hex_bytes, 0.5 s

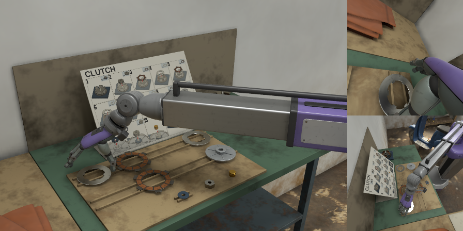R -226 607 894, -2 100 0, -100 -2 -1, 93, tips 15 -5 122, 24 125 107, 4 121 118, -15 127 108, -32 110 92. Base. Camera 656, 0 44 90, 100 -1 0

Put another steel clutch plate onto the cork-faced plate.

8027F19118068017D700080080080080C82A7E1800800800800800800800800800800800800
